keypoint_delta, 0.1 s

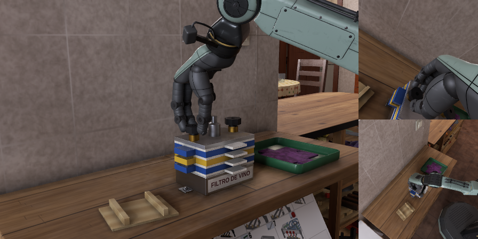R 27 150 714, 0 100 0, -50 0 86, 24, tips 17 34 148, 32 77 150, 8 78 150, -14 52 68. Camera 286, -1 19 98, 100 3 0

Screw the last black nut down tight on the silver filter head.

R501499499492499513507499488t511524492i497488496m499488495r500500500
